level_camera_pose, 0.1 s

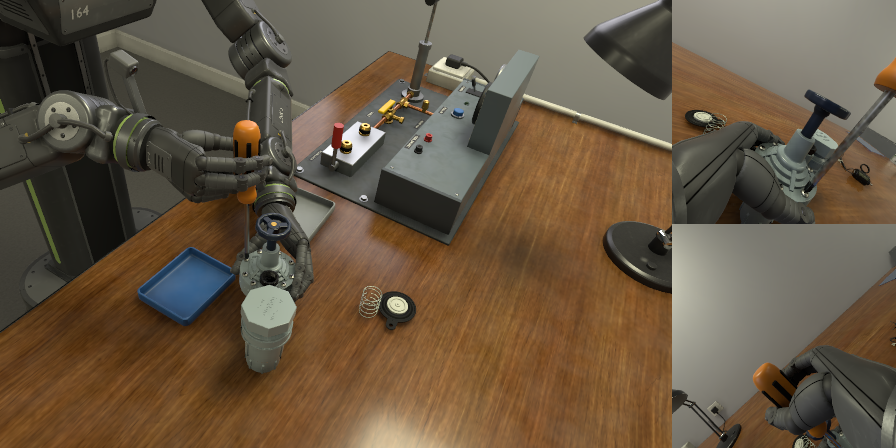R -50 323 458, 93 10 35, 35 -4 -93, 22, tips 13 22 104, 20 57 106, 6 57 105, -8 34 53, -18 33 47. L -33 496 429, -39 31 -87, -91 0 42, 71, tips 13 1 105, 18 -86 105, 3 -79 107, -10 -79 103, -23 -77 90. Camera 566, 8 67 74, 99 -12 0
R488581364593510535535496407022t500500500i500500500m500500500r500500500l500500500 L492624357461531413409500542071t500500500i500500500m500500500r500500500l500500500

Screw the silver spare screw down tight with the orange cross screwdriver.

R487580365581510557558496418022t500501500r500500502 L492624357461531414409500542056t499480501i499508502m500514498r501501500
